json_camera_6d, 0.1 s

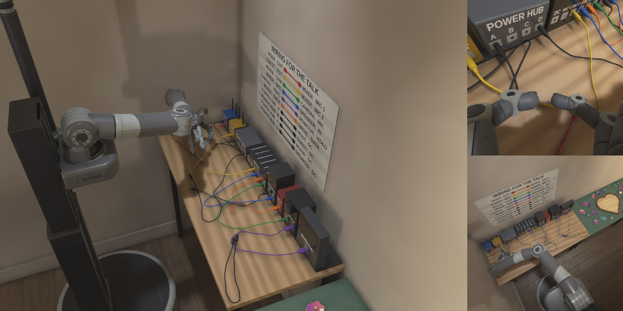R -119 -69 2131, 61 77 18, -34 46 -82, 16, tips 0 -21 158, 30 122 159, 0 19 160, -30 125 157. Base. Camera 1382, -1 -77 -64
{"arm": {"position": [-0.119, -0.069, 2.131], "rotation": [0.716, -0.436, -0.545, -0.344, 0.459, -0.819], "gripper": 0.016, "thumb": [0.000, -0.021, 0.158], "index": [0.030, 0.122, 0.159], "middle": [0.000, 0.019, 0.160], "ring": [-0.030, 0.125, 0.157]}, "base": [0.000, 0.000, 0.000]}

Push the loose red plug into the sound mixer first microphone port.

{"arm": {"position": [-0.138, -0.046, 2.115], "rotation": [0.673, -0.363, -0.644, -0.495, 0.426, -0.758], "gripper": 0.016, "thumb": [0.000, -0.021, 0.158], "index": [0.030, 0.125, 0.156], "middle": [0.000, 0.019, 0.160], "ring": [-0.030, 0.124, 0.157]}, "base": [0.000, 0.000, 0.000]}
